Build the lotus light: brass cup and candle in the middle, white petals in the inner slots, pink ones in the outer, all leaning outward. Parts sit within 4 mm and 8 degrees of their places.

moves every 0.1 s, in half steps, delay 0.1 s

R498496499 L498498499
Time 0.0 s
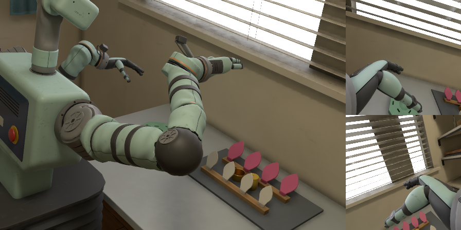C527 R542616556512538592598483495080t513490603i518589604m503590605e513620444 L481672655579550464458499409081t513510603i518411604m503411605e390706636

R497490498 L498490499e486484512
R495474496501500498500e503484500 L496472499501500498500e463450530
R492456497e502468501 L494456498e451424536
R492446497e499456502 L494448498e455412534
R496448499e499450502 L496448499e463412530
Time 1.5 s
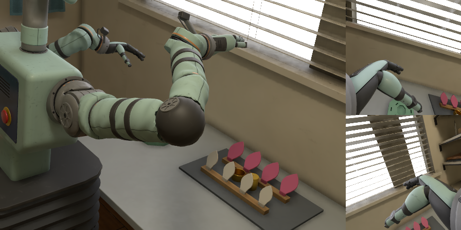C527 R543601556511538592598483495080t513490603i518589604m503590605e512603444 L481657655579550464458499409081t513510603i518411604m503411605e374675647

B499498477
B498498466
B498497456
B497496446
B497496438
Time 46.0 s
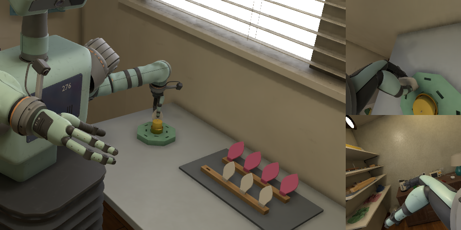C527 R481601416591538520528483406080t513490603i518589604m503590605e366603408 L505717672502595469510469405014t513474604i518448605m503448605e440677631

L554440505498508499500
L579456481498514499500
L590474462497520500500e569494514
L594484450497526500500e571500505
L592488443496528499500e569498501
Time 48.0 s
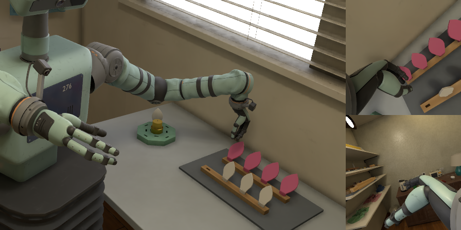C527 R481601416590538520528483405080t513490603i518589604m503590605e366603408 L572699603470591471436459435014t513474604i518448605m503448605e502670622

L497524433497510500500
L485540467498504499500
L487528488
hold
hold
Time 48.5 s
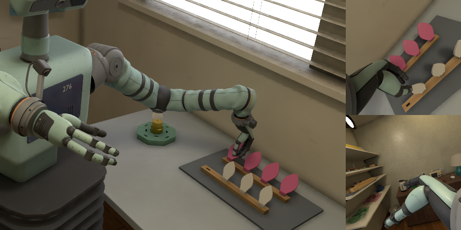C527 R481601416591538520528483406080t513490603i518589604m503590605e366603408 L572705588467591473431458442014t513474604i518448605m503448605e504674616

hold
L491518496
L484536491
L484538488498502499500
L484532488
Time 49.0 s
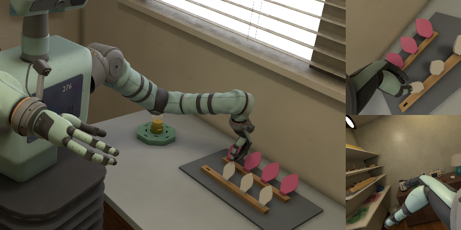C527 R481601416590538520528483406080t513490603i518589604m503590605e366603408 L571710587467590473431457442014t513474604i518448605m503448605e502676615

L486528492
L489520494e490516490
L492510497
hold
hold
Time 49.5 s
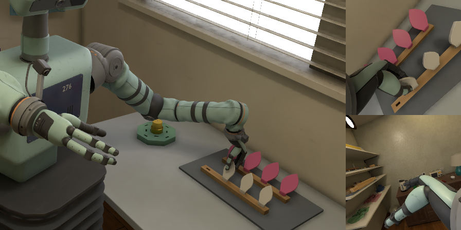C527 R481601416591538520528483406080t513490603i518589604m503590605e366603408 L568717584467590473430457443014t513474604i518448605m503448605e499681614

Lt500497500i500502500m500503500
Lt500495500i500504500m500505500
Li500505500m500505500
Lt500495500i500505500m500505500
Lt500496500i500505500m500505500
Lt500496500i500505500m500506500
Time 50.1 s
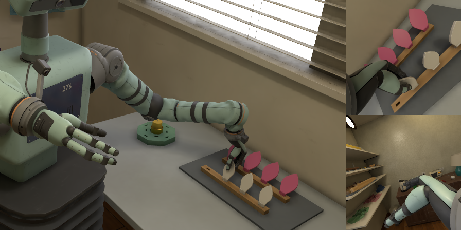C527 R481601416591538520528483406080t513490603i518589604m503590605e366603408 L568717584467590473430457443004t513469604i518452605m503453605e499681614

Lt500498499i500503499m500501499
Lt500497499i500501499
hold
L500488500
L500478500
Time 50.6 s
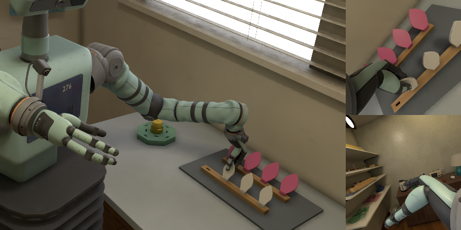C527 R481601416591538520528483406080t513490603i518589604m503590605e366603408 L568717584467590473430457443003t513469605i518454605m503454605e499681614

L500468503
L500462503
L499456502
L499456502
L499472502
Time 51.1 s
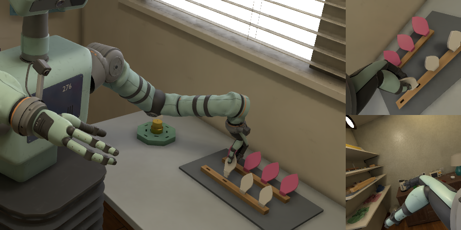C527 R481601416591538520528483406080t513490603i518589604m503590605e366603408 L568709585467591473430458443003t513469605i518454605m503454605e501677616

L500488500
hold
L499498502
L496494505
L488474516500502500500
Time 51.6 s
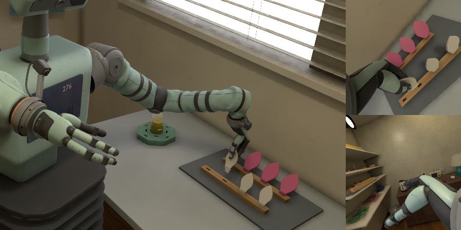C527 R481601416591538520528483406080t513490603i518589604m503590605e366603408 L569705585467590473430457443003t513469605i518454605m503454605e502675617

L475454534500506500500e486480532
L458464561500514500500e460492540
L445488581500522500500e435508541
L438500591500526500500e423516537
L437502592500526500500e421518529
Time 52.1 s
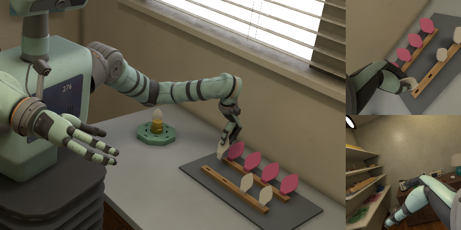C527 R481601416591538520528483406080t513490603i518589604m503590605e366603408 L560699597465591476424458450003t513469605i518454605m503454605e493674625

L438502591500526500500e423518520
L438502591500526500500e428516514
L437504592502526501500e431514509
L437504592502528501500e438512504
L437502592500528500500e444510501
